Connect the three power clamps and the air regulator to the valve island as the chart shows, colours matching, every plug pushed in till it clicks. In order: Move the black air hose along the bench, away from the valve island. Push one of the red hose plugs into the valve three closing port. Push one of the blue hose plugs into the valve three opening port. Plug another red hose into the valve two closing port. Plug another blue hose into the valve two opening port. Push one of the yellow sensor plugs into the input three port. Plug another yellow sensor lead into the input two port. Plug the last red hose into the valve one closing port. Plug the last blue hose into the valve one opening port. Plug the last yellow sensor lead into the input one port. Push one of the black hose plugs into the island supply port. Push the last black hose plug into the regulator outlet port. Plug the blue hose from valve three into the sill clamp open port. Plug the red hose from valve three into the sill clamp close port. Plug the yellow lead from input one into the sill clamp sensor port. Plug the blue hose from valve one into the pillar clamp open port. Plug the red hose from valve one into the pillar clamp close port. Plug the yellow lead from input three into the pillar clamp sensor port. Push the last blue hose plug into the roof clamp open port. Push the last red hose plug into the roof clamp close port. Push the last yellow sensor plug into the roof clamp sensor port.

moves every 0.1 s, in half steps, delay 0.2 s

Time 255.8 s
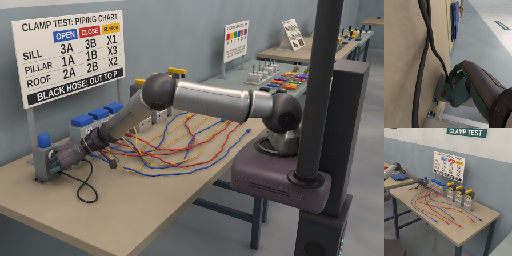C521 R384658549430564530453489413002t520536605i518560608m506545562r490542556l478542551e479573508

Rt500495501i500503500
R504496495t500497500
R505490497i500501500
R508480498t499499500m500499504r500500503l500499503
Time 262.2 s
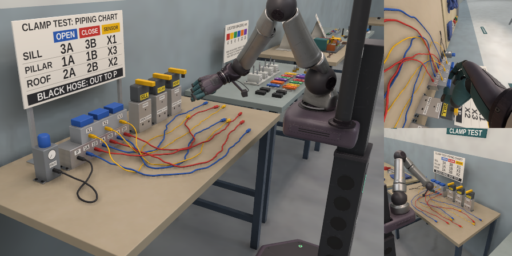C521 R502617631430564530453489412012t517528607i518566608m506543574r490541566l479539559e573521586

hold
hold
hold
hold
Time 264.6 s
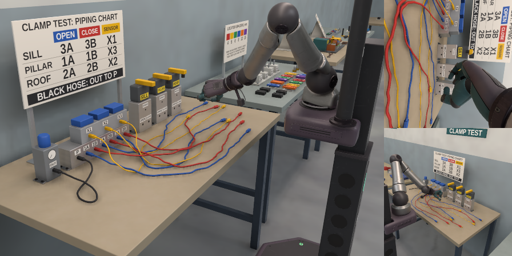C521 R519628664483568572402493482012t517528607i518566608m506543574r490540566l479539559e573530575

R526518550501548497500
R526518550501548497500
R526518550501548497500
R527518552500550496500
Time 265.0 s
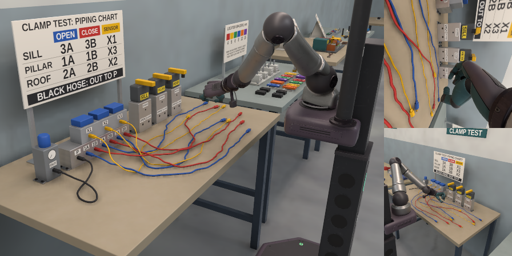C521 R523631672504568573401495510012t517528607i518566608m506543574r490540566l479539559e569537571

R527518552498550497500
R527518552501548497500
R526518550501548497500
R526518550501548497500
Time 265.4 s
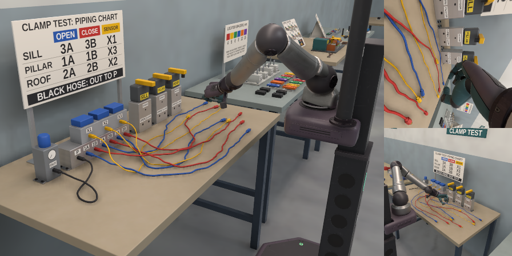C521 R528634680526568569407497537012t517528607i518566608m506543574r490540566l479539559e564546568

R527518552501548497500
R529530557499548498500
R531542563499544498500
R532560565499534498500
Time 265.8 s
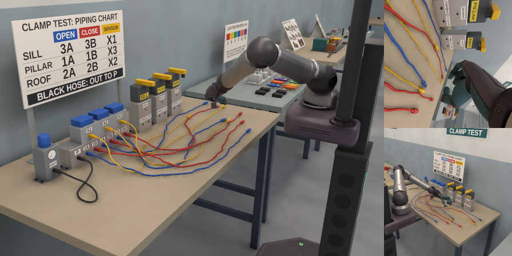C521 R533638688544567559421499561012t517528607i518566608m506543574r490540566l479539559e557556569

R531572560501522497500
R528572551499512498500
R522564540
R516546528
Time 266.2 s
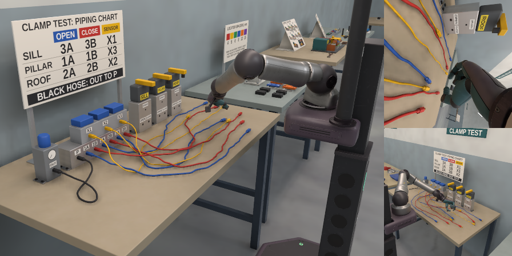C521 R537646697555567550433500574012t517528607i518566608m506543574r490540566l479539559e548568576

R511532519
hold
hold
hold
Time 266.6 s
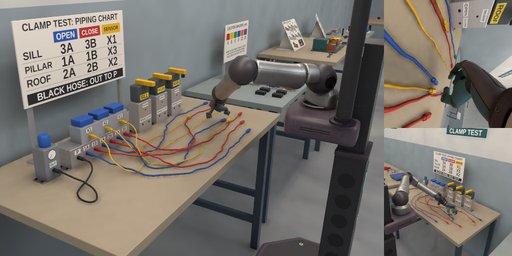C521 R540655703556567549434501576012t517528607i518566608m506543574r490540566l479539559e544574582

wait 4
R503502501500498500500t500502499i500498499
R502508499500496500500t501506498i501494498m500500498r500500498l500500498
R503518496500490500500t500503499i500498499m499500500r500499500l500499500
R502526495501484502500t501506498i501495498m500500498r500500498l500500498
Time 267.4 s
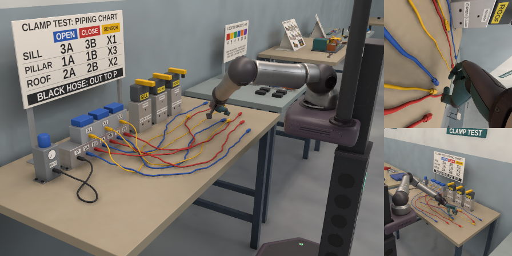C521 R540656703556567549434500575011t517529606i518565607m506543574r490540566l479539559e544575583

R502532495501482502500t500498501i500502501m500500502r500500501l500500501
R502536495501482502500
R503536496i499503502r500500502
R503534496500492500500
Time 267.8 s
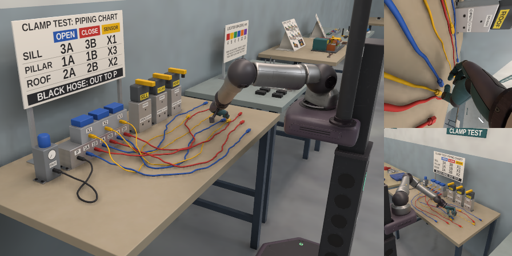C521 R540660702552567554428500570006t518532605i518563606m506543573r490540565l479539559e544577582

R503528498
R502522499
Rt502499501
R506514503
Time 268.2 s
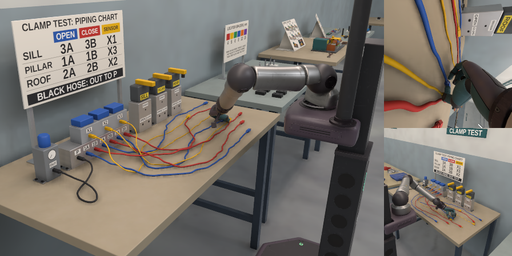C521 R539665701549567556425500566009t516530605i518565608m506543575r490540566l479539559e543581582

Rt505498502
Rt506498502
Rt507497503i500499500
hold
Rt505503502i501495500
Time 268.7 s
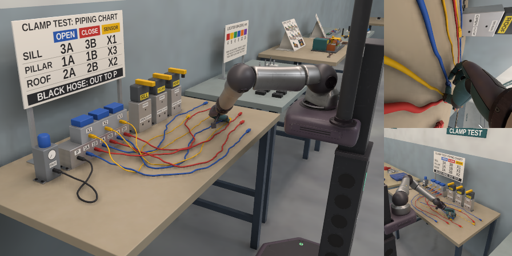C521 R539665701549567556425500566008t514531605i518565608m506543575r490540566l479539559e543581582

Rt504504501
Ri501495500
Rt503500500i500495500
Rt503497500
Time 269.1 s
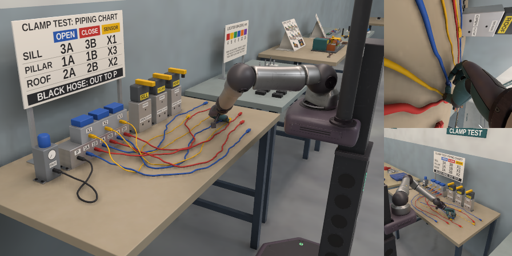C521 R539665701549567556425500566005t515533606i518562607m506543575r490540566l479539559e543581583

Rt503501499i501497499m500500499
Rt503509496i502491496m500500497r500500497l500500498
Rt504517492i503485492l501500497
Rt504518491i503483491m500500497r500500497
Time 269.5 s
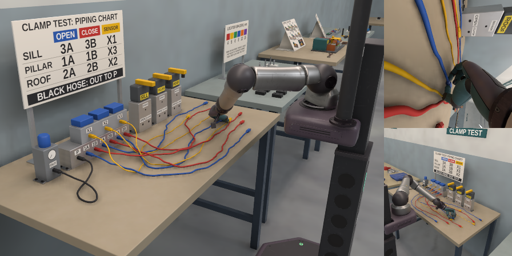C521 R539665702549567556425499566005t516532605i518561607m506543574r490540566l479539559e543581582

Ri503483491m500500497r500500497l501501497
Rt504518490m500500497r500500497
Rm500500497r500500497l500500498
Rm500500497r500500497l500500498
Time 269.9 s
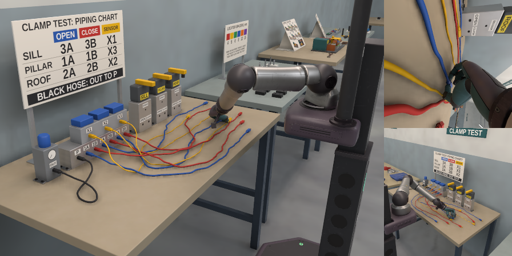C521 R539665702549567556425499566002t516535606i519560606m506543570r490540562l479540556e543582582

hold
R507510501m500500497r500501497l500501498
R507502501
R507488501t503516491i503484492m500501497l500501498
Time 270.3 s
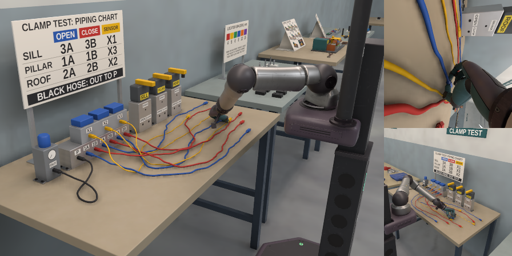C521 R539666702548567556425499566002t516535606i519560606m506543566r490540559l479540553e543582582

R503466501501498497500r499501499
R496442500503492498500t503517490i503484491l500501499
R476434498505480497500t502513493i503487494m500501499r500501499
R460442495507468496500t501509495i501491496m500501499r500501499l500501499
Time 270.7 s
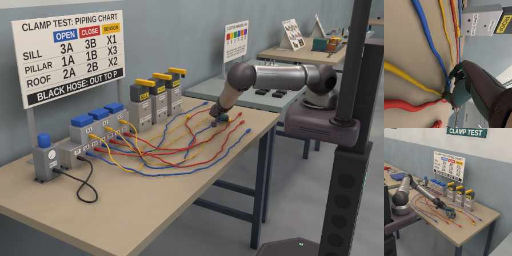C521 R539663702549567556424500566003t517534606i518559607m506544563r490541557l478541551e543580582

R446458493509460495500t501507496i499493497r500502499
R442472494510454494500
R439478493511452496500t501508496
R439482493510452497500
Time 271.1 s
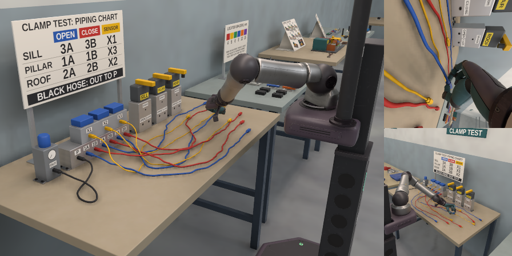C521 R532654701540563567414500552003t517534607i518558608m506545562r490543555l478542550e545572581

R439482493510452497500t501510495i502491495l500500501
R439484493509452495500t500512494i502490494
R440484495509450495500t500513493i502488493
R438482496509450495500t501515492i502487492
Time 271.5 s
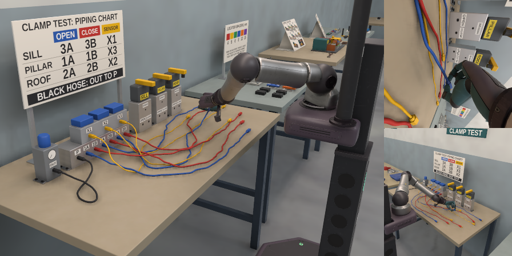C521 R521651701522558579404500527003t518534607i519558608m506545562r490543555l478542551e545572580

R439482493509450495500t502516491i503485491
R439482493510452497500t502517490i502485490
R439482493510452497500t503517490
R440484490509452495500i501484490e490510526
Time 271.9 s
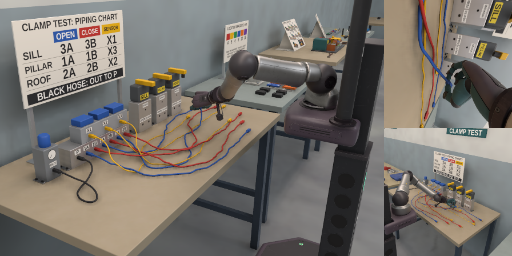C521 R511648700503554584400502502002t516535606i522558608m506545562r490543555l478542551e544570584

R437488482506450494500e490508526
R436494467503450494500e493500520
R434500447498452492500
R432508428492452490500
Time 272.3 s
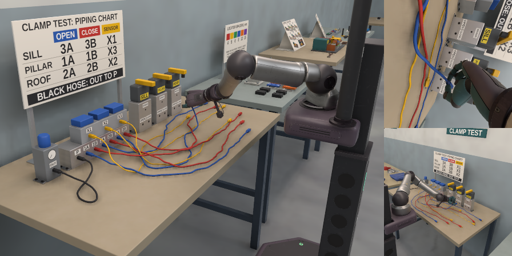C521 R498645698478549584404506472002t515535606i519558608m506545562r490543555l478542551e543571588

R432514414490452490500
R430516408487452489500e502486503
R430516406487454489500
R431516406487454489500
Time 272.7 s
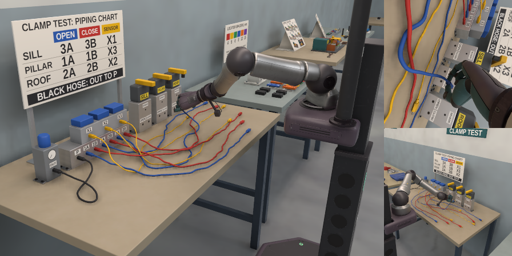C521 R486647686460553574416510447002t515535606i519558608m506545562r490543555l478542551e543568590

R430518406487454489500
R430520411489454488500
R425524423489460488500e489518522
R424530437490466490500e488528523
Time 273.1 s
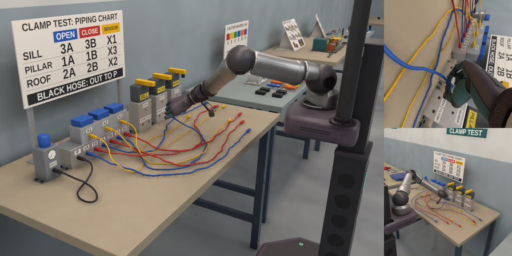C521 R473651669446561558433511426002t515535607i519558608m506545562r490543555l478542551e543567591

R427532456492476490500e485536527
R437532473494484494500e486536528
R453524485495492496500e489530522
R470518492
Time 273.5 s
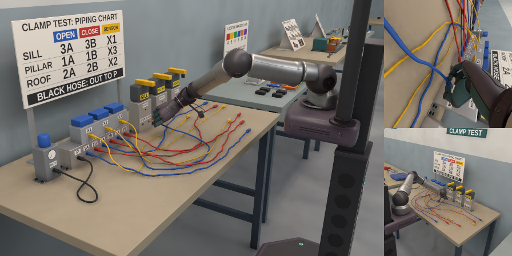C521 R460656659441567544448511415002t515535607i519558608m506545562r490543555l478542551e541571594

R484508495499498498500t503515491i503485490
Rt502511494i502489493l501500499
Rt502508496i502492495
Rt501508496l501500500
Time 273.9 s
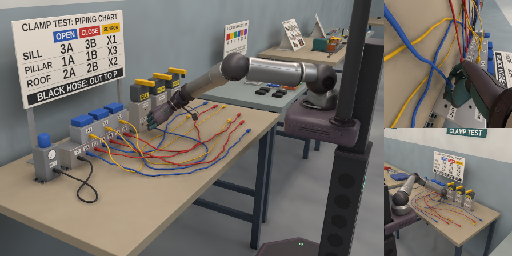C521 R455659657441569542451510414003t515534607i518558608m506545562r490543555l478542551e539575597

hold
Ri500492496
hold
hold
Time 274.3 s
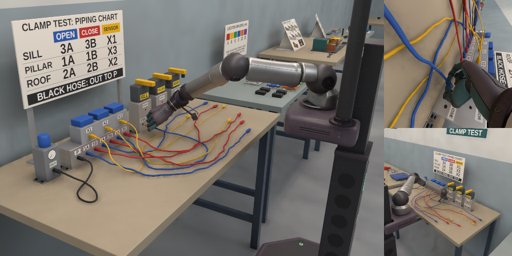C521 R455659657441569542451511413003t515534606i520558608m506545562r490543555l478542551e539575597

hold
R503498501498502501500
R501498502497504499500
R499496503496508497500
R496496505497512495500
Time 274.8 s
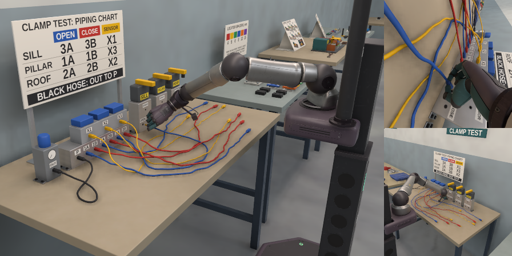C521 R455659657441569542451510414003t515534607i518558608m506545562r490543555l478542551e539575598

R494496506496512493500
R490496508496512493500
R489498509
R487498510
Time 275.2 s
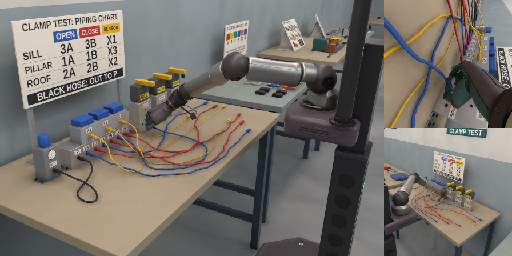C521 R454659658446572544446510416003t515534607i518558608m506545562r490543555l478542551e539574597

R489500509
R490498508
R492494507
R492490507
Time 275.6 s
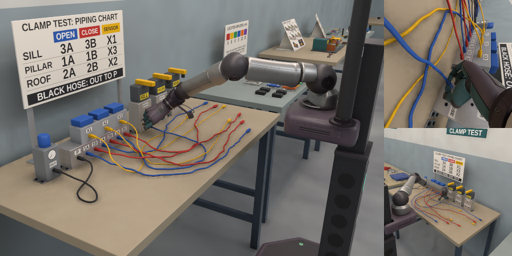C521 R452659659448573544444510418003t515534607i518558608m506545562r490543555l478542551e539575599

Rt501510495i502490493
Rt501512494i503488492
Rt501513494i503487492
Rt501515492i501486491
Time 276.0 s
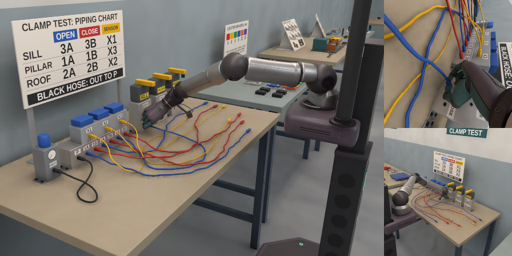C521 R450659659448573544444510418003t515534606i518558608m506545562r490543555l478542551e539575600

Rt502516492i499487492
Rt503517491i500486491
Rt503517491i501485490
Ri504483489
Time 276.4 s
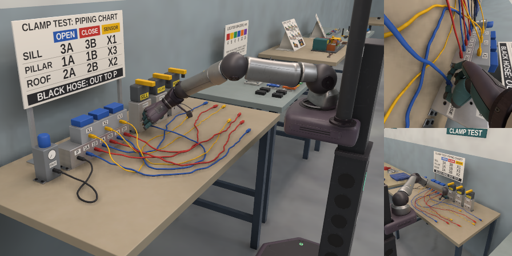C521 R450659660448573544444510418003t514534606i519558608m506545562r490543555l478542551e539575600

hold
hold
R499496507499500503500t504522487i505479485
R498498508497500504500t504523486i505478484
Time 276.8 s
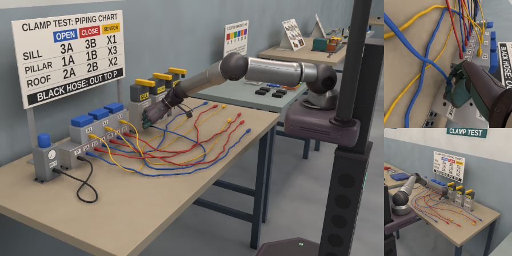C521 R450659659448573544444510418003t514534606i518558608m506545562r490543555l478542551e539575600

R495496512496500505500t504523485
R493496513493500508500
R493494513492500511500
R492494514491502512500
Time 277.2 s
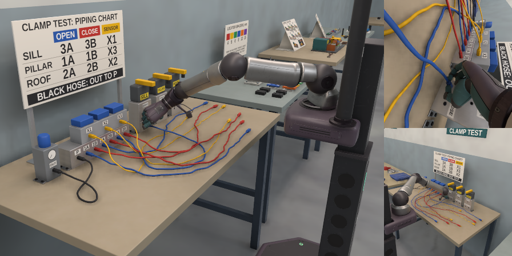C521 R450659660447573543444508417003t514534606i519558608m506545562r490543555l478542551e539575601

R491494517490502515500
R491492517490502515500
R491492517490502515500
R490494519490502515500t506524485i504479485
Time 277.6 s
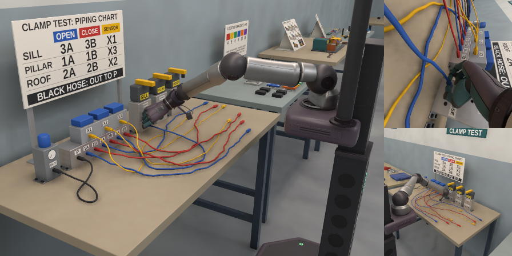C521 R449659660442572539444500417003t514534606i519558608m506545562r490543555l478542551e538576604

R491496517490502515500
R494498517491502512500
R499496514
R500496516
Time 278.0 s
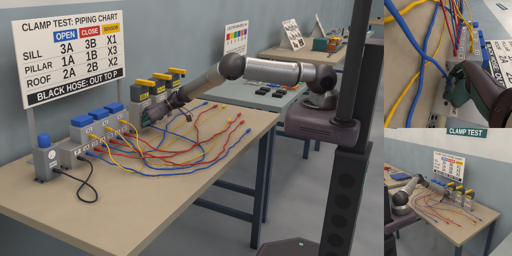C521 R448658661437570535444492417003t516535606i519559608m506545562r490543555l478542551e538576607

R501496518
R502496520501502502500
hold
hold
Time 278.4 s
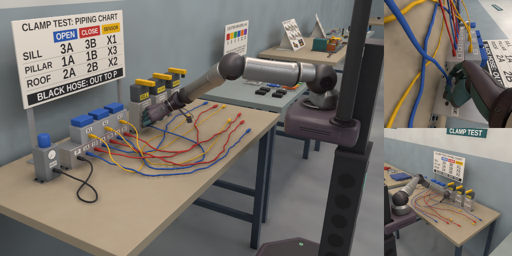C521 R448659661435569533445488417002t516535606i519559608m506545562r490543555l478542551e538577609

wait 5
R502496515500502500500t502512493i502487493
R501496511t500499500i500499500
R503498505500500500500t500497500i500502500
R502498499t499495501i499504500
